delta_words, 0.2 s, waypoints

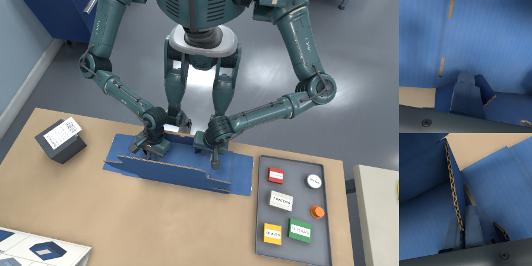R -178 739 216, -21 89 -41, -90 -1 43, 3. L 20 717 248, -20 98 1, -96 -20 18, 0. Base. Camera 757, 1 91 41, 100 -1 0

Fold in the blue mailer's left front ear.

R left 1 down 18 tipnear 1 open 2 L left 11 down 2 away 19 tipaway 2 B500500500
